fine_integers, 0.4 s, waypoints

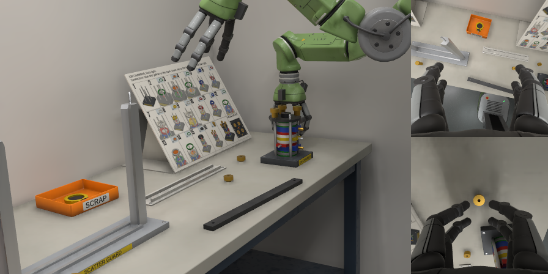R 555 -264 51, -1 0 -100, -100 9 1, 34, tips 18 -25 147, 18 25 147, -18 25 146, -18 -25 146. L 469 320 348, 47 8 -88, 17 -99 0, 126, tips 18 74 147, 18 -74 147, -18 -74 147, -18 74 147. Base. Camera -234 1352 478, 55 -80 -23, -83 -55 -5
55513,-26415,5068,21126,-23197,-128,3372,1843,-2479,14668,1842,2493,14657,-1842,2479,14631,-1842,-2487,14631,46917,32035,34824,-29969,-2610,-7521,12610,1843,7392,14661,1842,-7405,14655,-1842,-7405,14655,-1842,7399,14658,0,0,0

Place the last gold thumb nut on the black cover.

55546,-26403,2914,21148,-23229,-23,3368,1843,-2332,14667,1842,2345,14655,-1842,2382,14628,-1842,-2392,14630,46893,32052,34832,-29966,-2611,-7531,12610,1843,7402,14657,1842,-7410,14652,-1842,-7410,14653,-1842,7410,14652,-4,-7,0
